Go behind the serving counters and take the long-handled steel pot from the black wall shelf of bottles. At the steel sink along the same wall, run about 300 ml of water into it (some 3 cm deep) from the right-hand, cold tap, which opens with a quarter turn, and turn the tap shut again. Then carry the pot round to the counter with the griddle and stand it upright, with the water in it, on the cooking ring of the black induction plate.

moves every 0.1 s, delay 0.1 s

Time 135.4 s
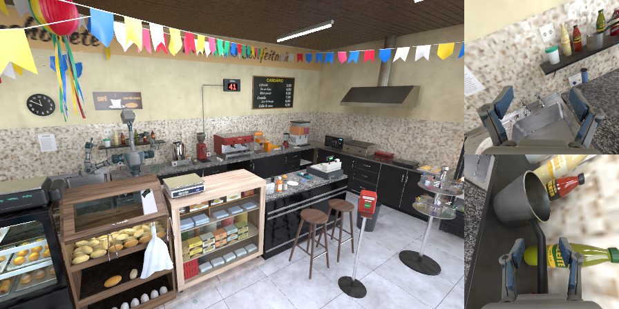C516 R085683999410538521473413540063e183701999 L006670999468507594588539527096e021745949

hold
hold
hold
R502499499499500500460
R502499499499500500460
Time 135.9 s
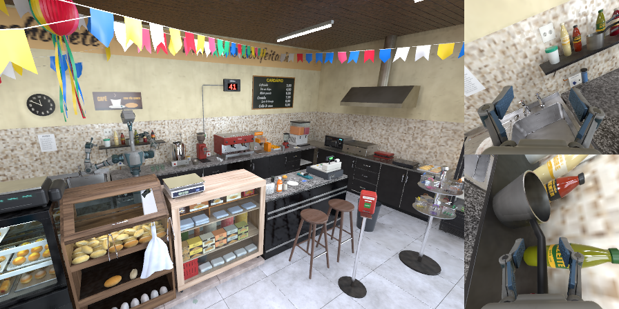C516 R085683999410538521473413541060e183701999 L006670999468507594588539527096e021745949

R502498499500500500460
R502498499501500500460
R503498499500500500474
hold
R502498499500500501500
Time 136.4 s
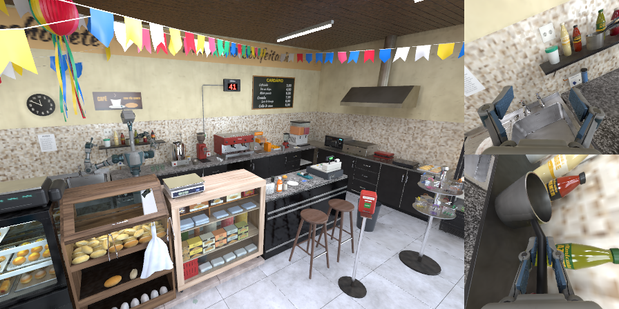C516 R085683999410538521473413541017e183700999 L006670999468507594588539527096e021745949

hold
hold
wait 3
R505490494 L500504505499500499481
R509483487 L497511511499500498500
R516482476501500501500e525498503 L494517517498500497500
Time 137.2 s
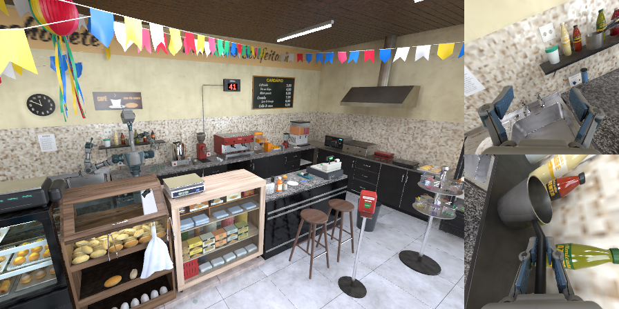C516 R085682999410538521473413541017e184700999 L006671999468508594588538527094e021746950

R523488466 L492521520497500497500
R528492458 L491524524497500496500
R529496454 L490527526497500495500
R527501451 L488528527496500495500
R523505451499498501500 L487529527496500495500
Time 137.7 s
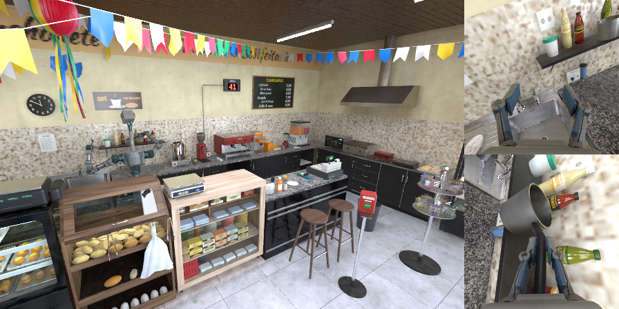C516 R097677999410537522473412540017e209703999 L000686999469516594591533524077e023753952

R511514453499497501500 L488528527496500495500
R498524456500496500500 L488529527497500495500
R485532464500495500500 L487529527497500495500
R476536472499494500500 L487529528496500496500
R471538477499494500500 L487528528496499496500
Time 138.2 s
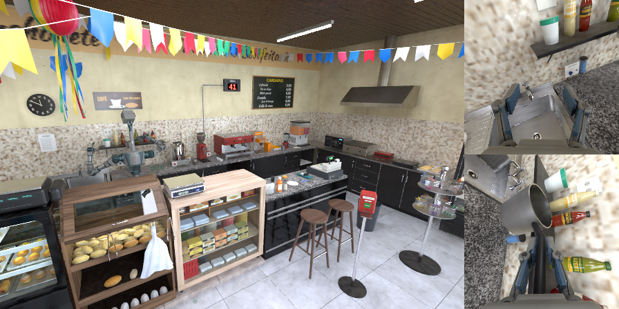C516 R098687999409537519472412539017e217708999 L000700999471524593594526522077e025757953

R471538479500495501500e483516504 L487528528497499495500
R472537479500495501500e483516504 L488527527497500495500
R473537478500494501500e481517503 L489527526496500495500
R472537478500494501500 L489527527496500496500
R472538480500495500500 L488528527497500496500
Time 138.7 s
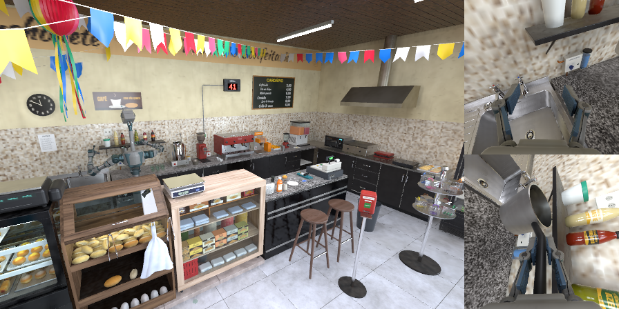C516 R082709999408537509468412536017e208716999 L000716999474534590596519521077e024757957

R472537480499495500500 L488527527497500495500
R472537479499495501500 L489527528497500495500
R472537479500495501500 L489527528496500496500
R473537479500495501500 L489527528496500496500e499505529
R473537480500496501500 L489527527497500495500
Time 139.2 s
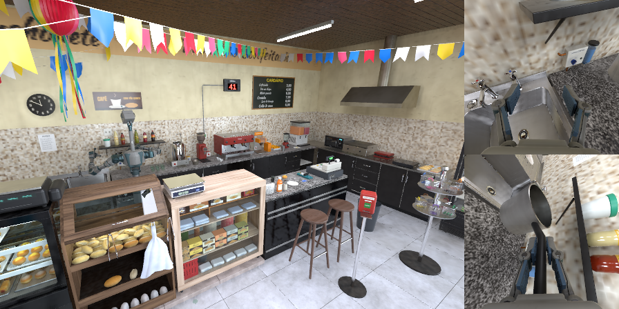C516 R065730999407538501465413533017e195727999 L000733999478542588597512519077e022757966

R473538480500496500500 L489527528497499495500
R472538479500495500500 L488526528496499496500
R472537479500495501500e470518490 L488526527496500496500
R474535480499495501500e471514490 L490524525497500496500
R477532482499496501500 L491521522497500497500
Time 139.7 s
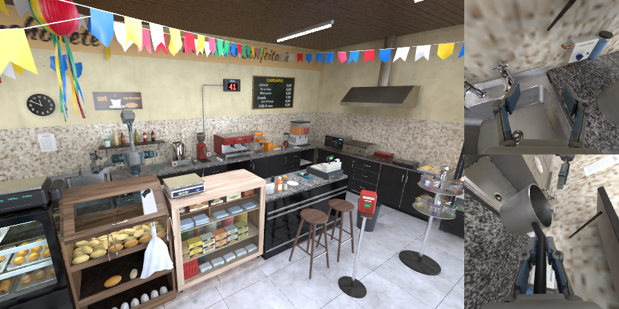C516 R047753999408538492462412529017e177739999 L000751999483551584598503518077e022758985

R481526485500497501500 L493516518498499497500
R487518489500498500500 L496511513499499498500
R495508494500499500500 L499504506
hold
R503497499
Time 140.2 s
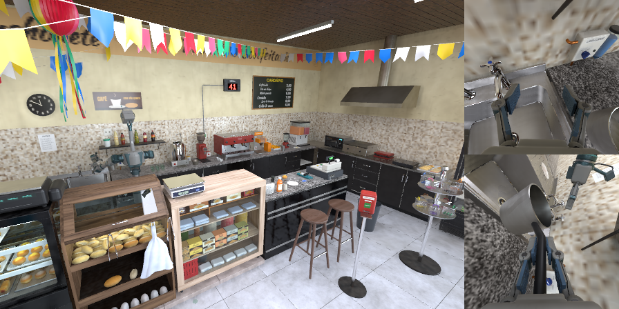C516 R038765999408538487460413528017e170743999 L000759999485554583598500518077e023757992

hold
L502498499
hold
L502497499
L503496499
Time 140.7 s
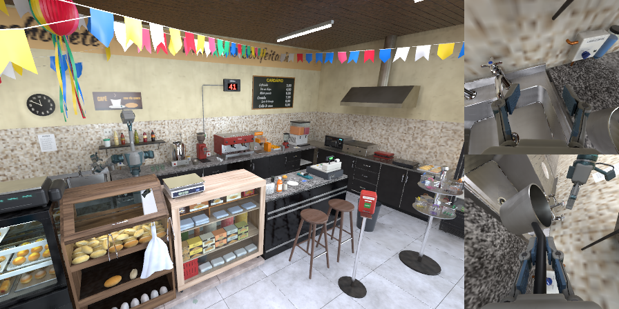C516 R039764999408538487460413528017e170743999 L000758999484554583598500519077e023757992

R502497499499500502500
L503497499
R502498499500500501500
hold
B500501499
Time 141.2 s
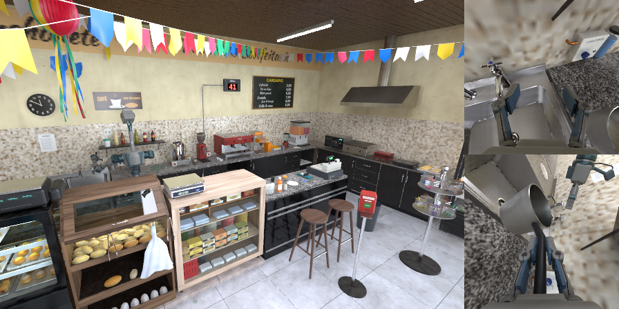C516 R039764999408537487461412528017e170744999 L000758999484554583598500519077e023757991

B499506497
B496513494
B494522490
L498499495 B493530485
R497498494 B491538481
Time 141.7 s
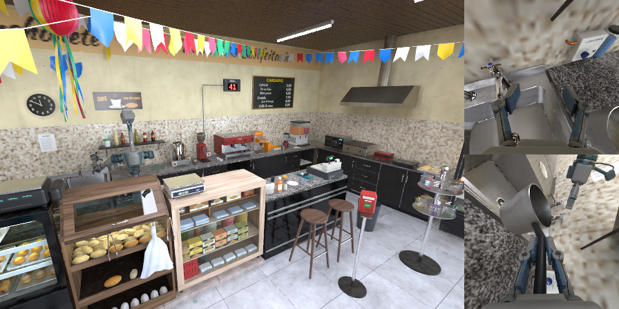C516 R038764999408537489462412529017e168744999 L000757999485554583599501517077e019757990

L495501495500500499500 B489544479
B488550476
B488555473
B486560470
B485564468
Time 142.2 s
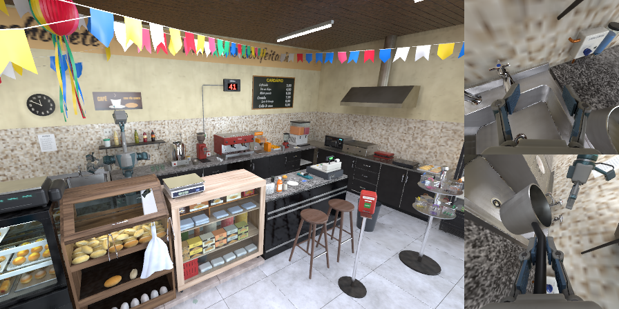C516 R027764999407537497464412532017e158744999 L000758999493554584600500509077e000757983

B485567467
B485569467
B484570466
B484570466
B485569466
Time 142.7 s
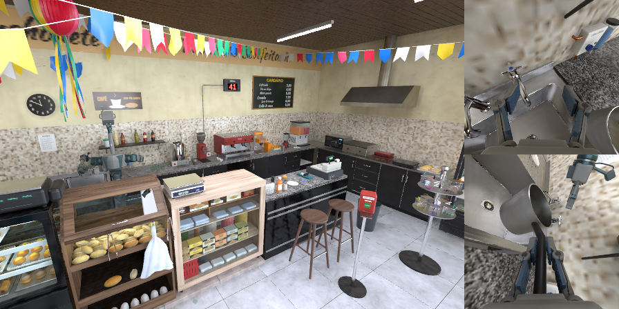C516 R012764999407537508468412536017e142744999 L000758999503554584600500496077e000757978

B485568467
B485564468
B486560470
B487556473
B488551475
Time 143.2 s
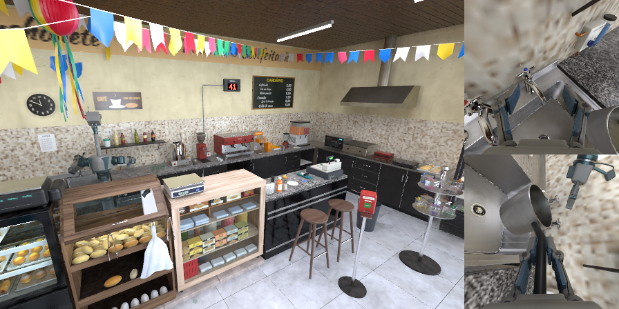C516 R000764999410537520473412540017e120744999 L000758999514554583599500483077e000757975

B490544478
B491538482
B493531485
B494523488
B496515493
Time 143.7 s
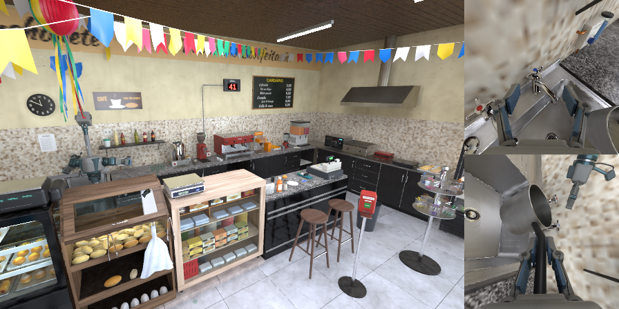C516 R000764999411537526475412541017e110744999 L000758999520554582597500477077e000757975

B498507497
hold
hold
hold
hold
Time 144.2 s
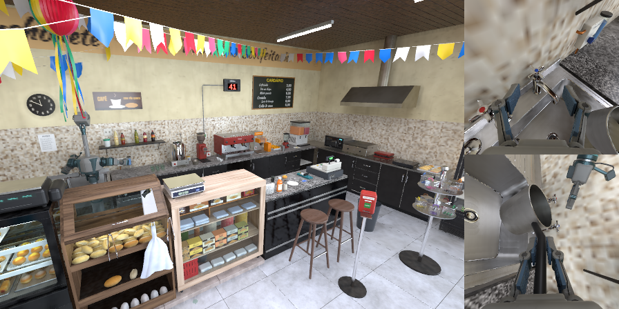C516 R000764999411537528476412542017e108744999 L000758999521554581597500475077e000757976

hold
hold
hold
hold
hold
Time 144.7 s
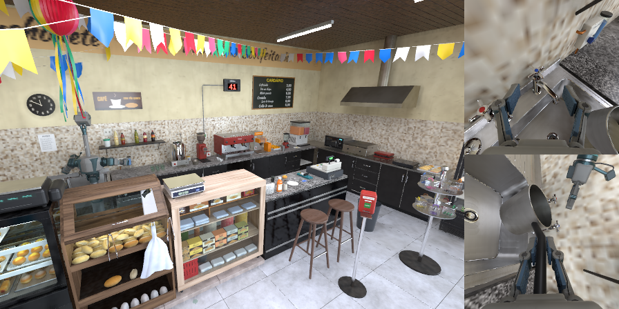C516 R000764999411537527476412542017e106744999 L000758999521554581597500475077e000757975

R500507499500501501500 L502502502
R498519500499502502500 L502507506
R494533501499504503500 L502513510
R492541502499505503500 L501518514
R491548502498505503500 L501523518
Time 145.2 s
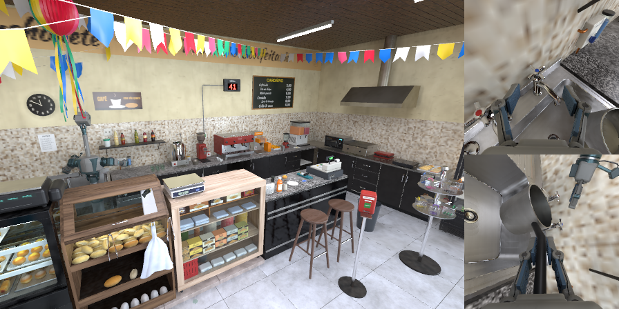C516 R000773999412536530479412543017e103750999 L000761999521554581597500475077e000757977

R490551502498506503500 L501525521
R490552502498506503500 L502525522500500501500
R489550504498507503500 L503523522
R483540513499509503500 L505518521
R477529520499511502500 L506513518
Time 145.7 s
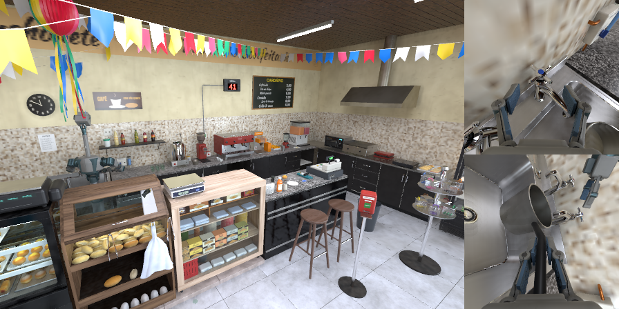C516 R000801999414533539488413548017e091765999 L000776999521555581597500475077e000755988

R477513522499511501500 L506509514
R482503519499509500500 L505506510
R486498514499508500500 L504503508
R492495512500506500500 L505502505
R497492506501503501500 L506500501
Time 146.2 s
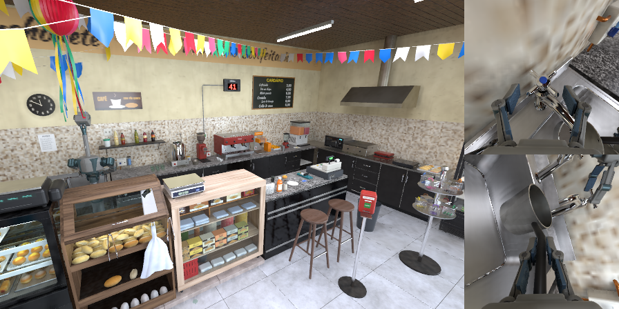C516 R000811999422533553498414551017e058757999 L000783999521554581597500475077e000743999

L505497497
hold
R504495495
hold
hold
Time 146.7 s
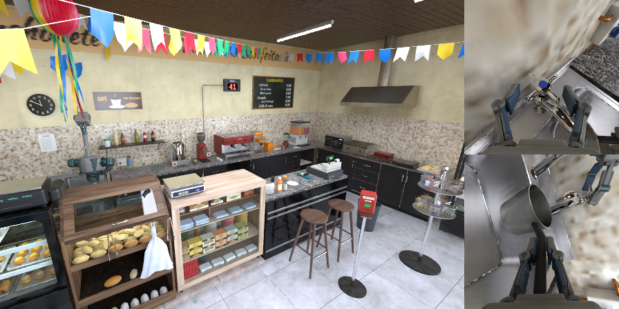C516 R000809999423532554499413550017e055755999 L000783999521555581597500475077e000741999

L503497493500500500460
L505497491500500500460
L505496491500500501460
L504496493501500500460
L504496495501500500460
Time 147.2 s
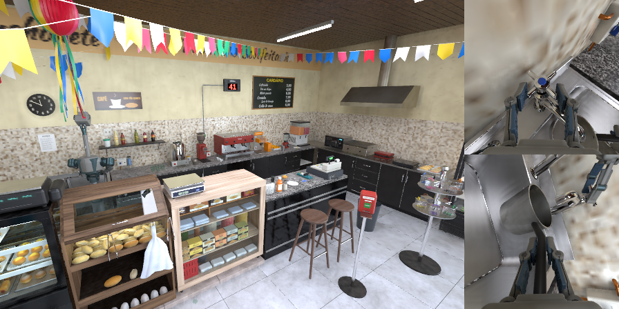C516 R000810999423532554499413550017e055755999 L000783999520555581597500475053e000746999

L504496495500500500490
L504496495500500500490
L504496495500500500490
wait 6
L504496495500493500500
L505497495500486500500
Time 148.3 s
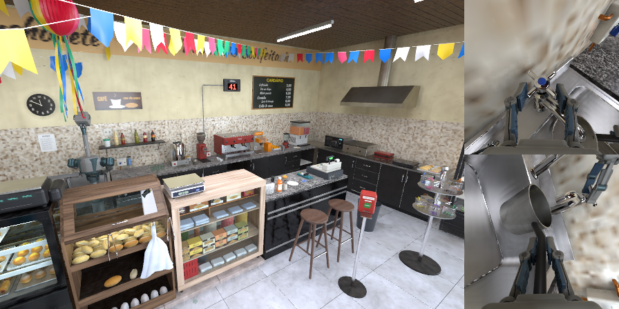C516 R000810999423532554499413550017e055755999 L000783999520555581597500476052e000746999

L505497495500483500500
L505497495501483500500
L505497495501483500500
L505497495501483500500e510512499
L505497495500483500500
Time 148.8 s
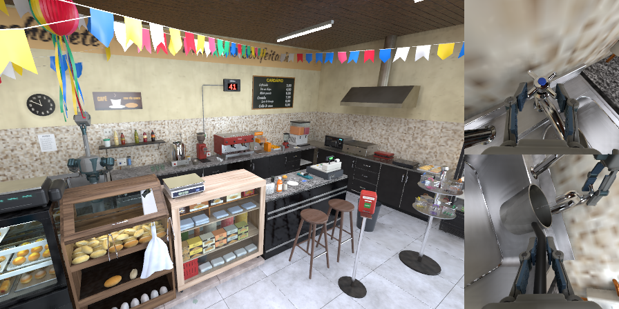C516 R000810999423533554499414550017e055755999 L000783999496555584600500504053e000757992

L505497496500483500500
L506496496500484500500e507498506
L507495497500484500500e493484506
L507496497500484501500e485471508
L506496496500485501500e489466512
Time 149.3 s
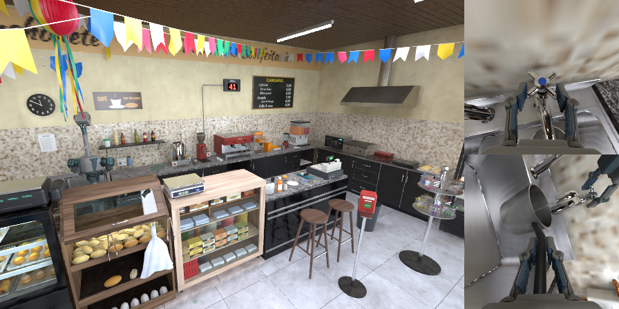C516 R000810999423533554499414550017e055756999 L000783999469555578593500538052e000755994

L505496496500484501500e499468516
L505496496499483501500e511473520
L505496497499482501500e522480522
L505496497499482501500e529483523
L505496497499482501500e536486524
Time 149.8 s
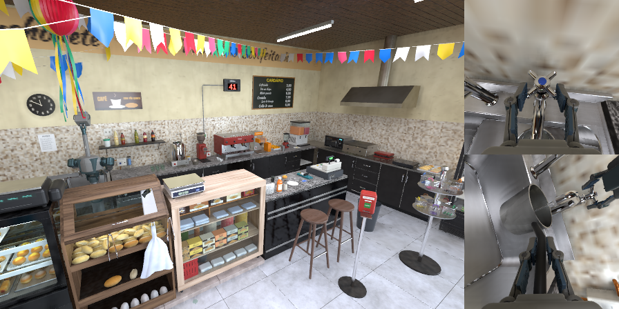C516 R000810999423532554499413550017e055755999 L000783999449554567579499561052e000744999

L504496497499483501500e543488523
L504495496500488501500e534491517
hold
hold
hold
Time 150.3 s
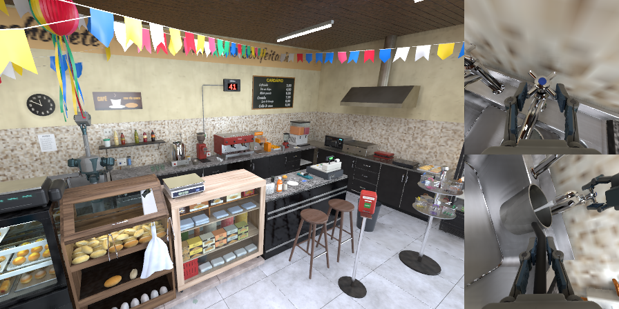C516 R000810999423533554499414550017e055755999 L000783999435554554564499577052e000739999

hold
hold
hold
hold
hold
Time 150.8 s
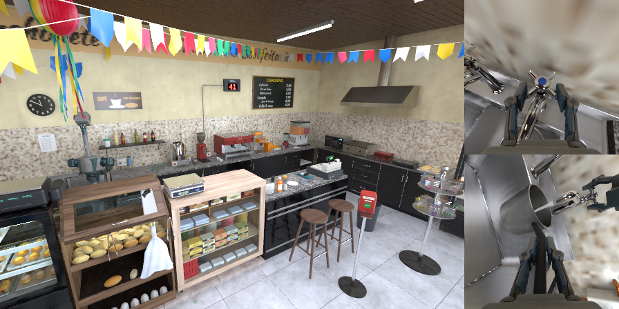C516 R000810999423533554499414550017e055755999 L000783999435554554564499577052e000739999

hold
hold
hold
hold
hold
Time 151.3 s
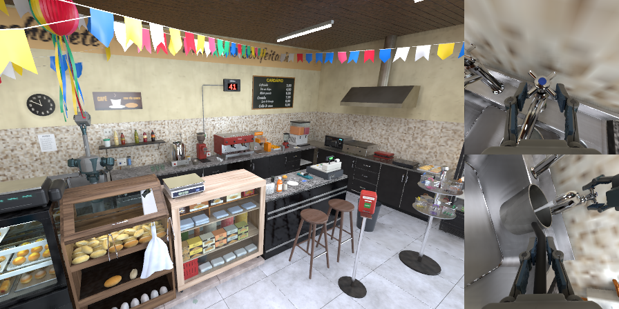C516 R000810999423533554499414550017e055755999 L000783999435554554564499577052e000739999

hold
hold
hold
hold
hold
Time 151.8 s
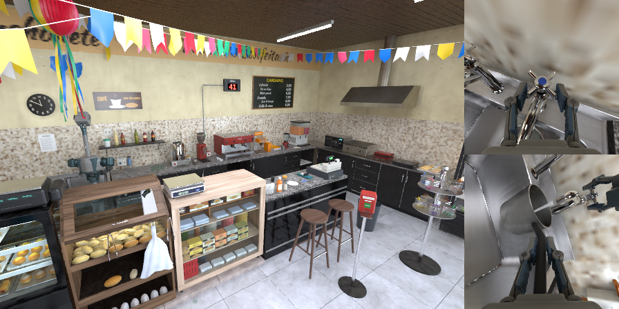C516 R000810999423533554499414550017e055755999 L000783999435554554564499577052e000739999

hold
hold
hold
hold
hold
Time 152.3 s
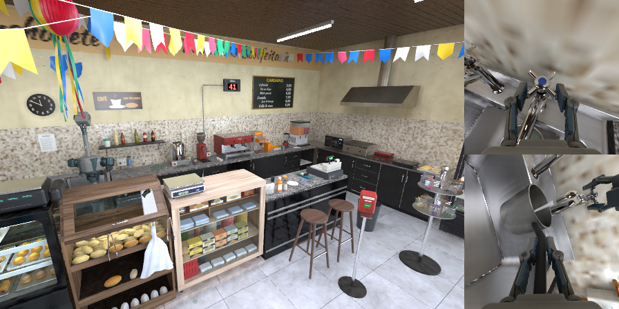C516 R000810999423533554499414550017e055755999 L000783999435554554563499577052e000739999

hold
hold
hold
hold
hold
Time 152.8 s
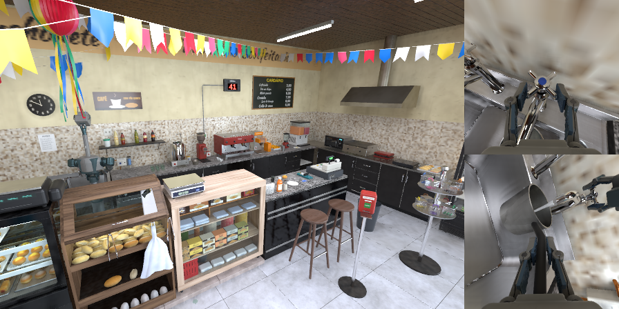C516 R000810999423533554499414550017e055755999 L000783999435554554563499577052e000739999

hold
hold
hold
hold
hold
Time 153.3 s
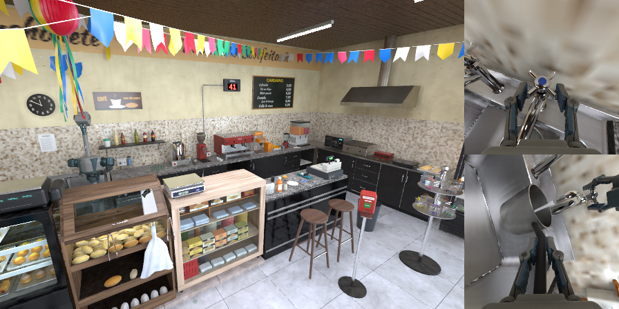C516 R000810999423533554498414550017e055755999 L000783999435554553563499577052e000739999

hold
hold
hold
hold
hold
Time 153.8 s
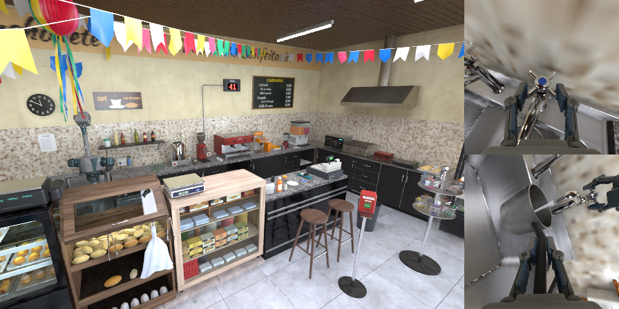C516 R000810999423533554498414550017e055755999 L000783999435554553563499577052e000739999

hold
hold
hold
hold
hold
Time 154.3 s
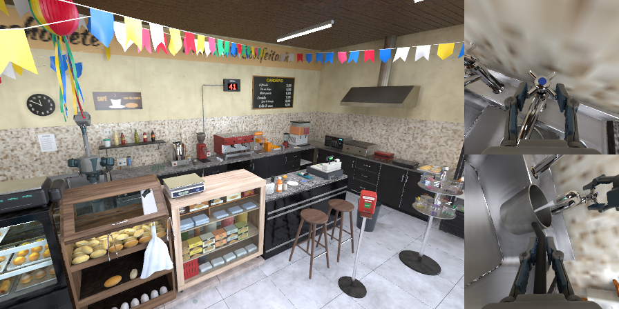C516 R000810999423533554498414550017e055755999 L000783999435554553563499577052e000739999

hold
hold
hold
hold
hold
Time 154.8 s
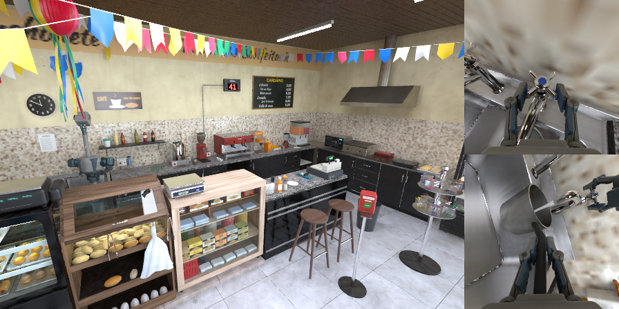C516 R000810999423533554498414550017e055755999 L000783999435554553563499577052e000739999

hold
hold
hold
hold
hold
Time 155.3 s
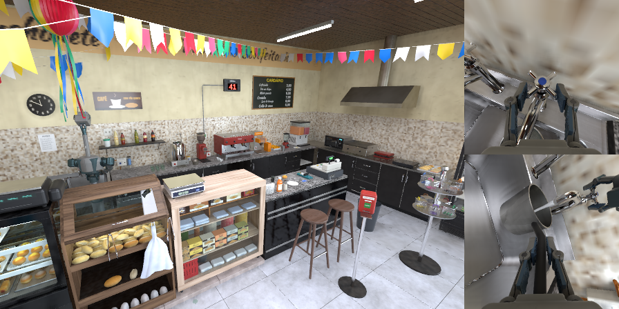C516 R000810999423533554498414550017e055755999 L000783999435554553563499577052e000739999

hold
hold
hold
L502495495499507501500
L501495495499514501500e471499486
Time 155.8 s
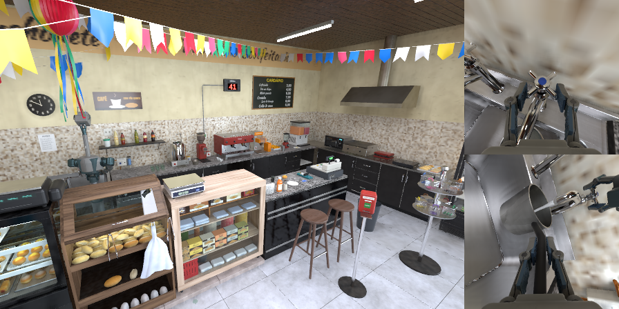C516 R000810999423533554498414550017e055755999 L000783999435554553563499577052e000739999

L501495494499519501500e465495484
L501495494499519501500e471492485
L501495495500518501500
L501495495500518501500
L501496495500518501500
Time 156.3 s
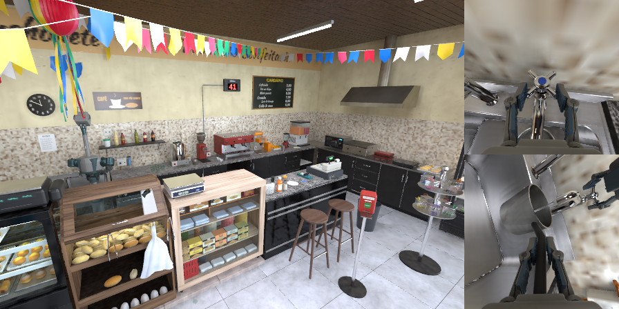C516 R000810999423533554498414550017e055755999 L000783999453554570583500556053e000737999

L501496495500518500500
L501496495500519500500
L501496495500519500500
L501496495500518500500
L502497495500518500500
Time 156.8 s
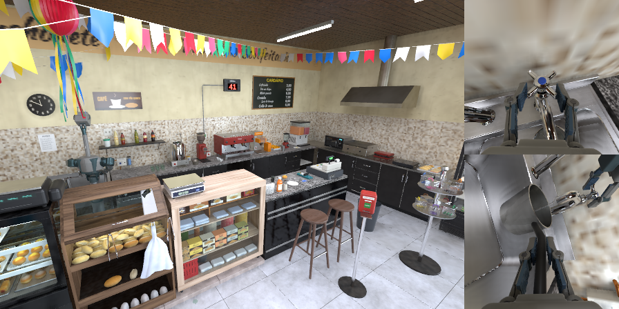C516 R000810999423533554498414550017e055755999 L000783999482555581598500522053e000734993

L502496495501517500500
L501496496501516500500
L501496496501516500500
L501496496501517500500
L501495497501516500500
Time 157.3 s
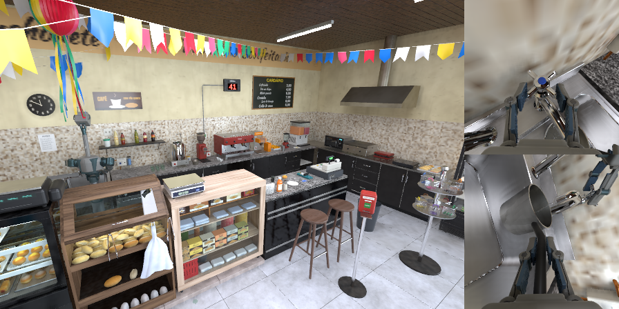C516 R000810999423533554498414550017e055755999 L000783999505555583600500494053e000735992

L500494498501514501500
L502495496501513500500
L504496495501508500500
hold
hold
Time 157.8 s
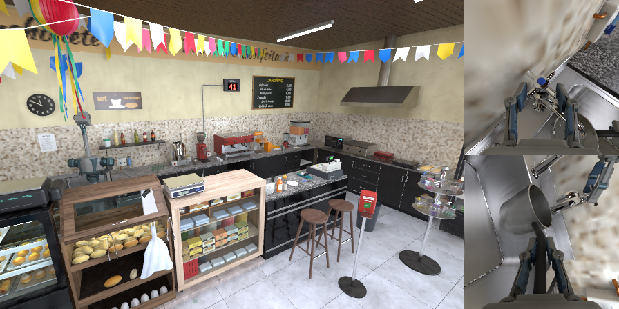C516 R000810999423533554498414550017e055755999 L000783999525554580596500470053e000737999

L504496494500500500524
hold
hold
L504496494
hold
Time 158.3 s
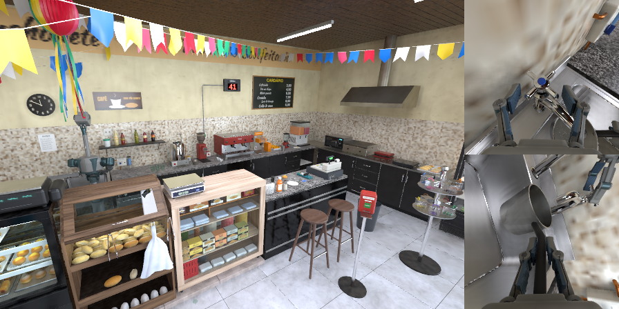C516 R000810999423533554498414550017e055755999 L000783999525554580596500470077e000737999

hold
hold
hold
hold
hold
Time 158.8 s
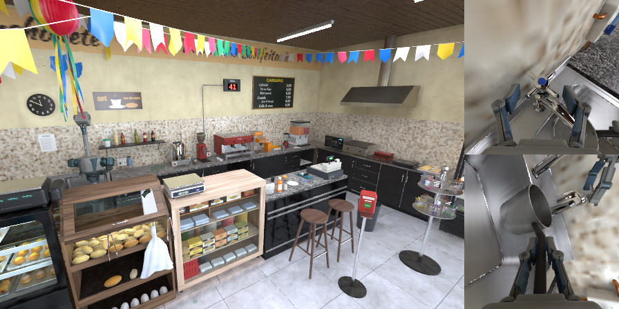C516 R000810999423533554498414550017e055755999 L000783999525554580596500470077e000736999

Re498497501
Re498496501
R505496493e500495504
R508499490e511498508 L502494492
R510494488e525502514 L501491491
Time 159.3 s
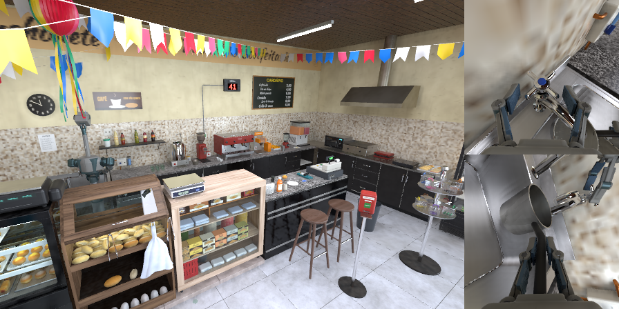C516 R000810999423533554498414550017e055755999 L000783999525555580596500470077e000736999

R509490487501500502500e528504514 L502491489
R509487484502498503500e526501514 L502491487
R514489476502497503500e532493518 L500488483
R521491467501497502500e536486523 L499484480
R525488462501497502500e537481522 L498480476
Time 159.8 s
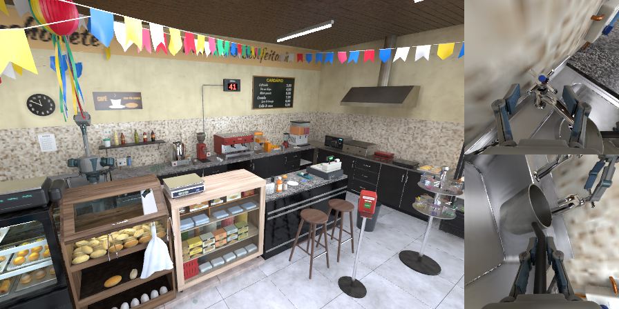C516 R000809999422532553498413549017e068753999 L000780999525555580596500471077e000738993

R525479460502497502500e535477519 L497476471500500501500
R523467463501498503500e533475516 L501476466498500502500
R520456470e530473513 L510481464496501503500
R517449478501501504500e524469510 L520489465493501504500
R517446482501502504500e520466508 L528498469491500505500
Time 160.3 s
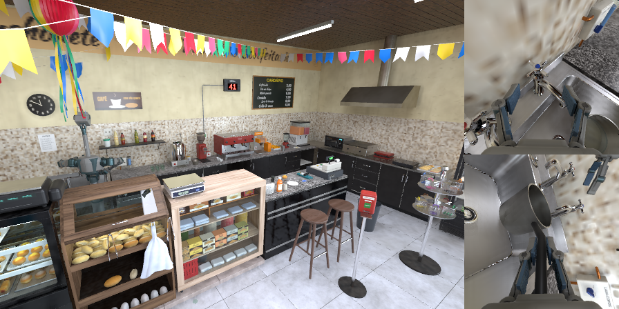C516 R000797999421533552495412548017e090732999 L000771999522559578596502471077e000730972

R520448483500503504500e520465506 L532503472490500506500e493491489
R525451485500503504500e523467504 L533505474490500507500e497496495
R531454488501504504500e528471501 L533505474490500507500e500499502
R537458492501505504500e532475498 L534504474490500506500e500497500
R543465495501506503500e536479496 L534505473490500506500e501495504
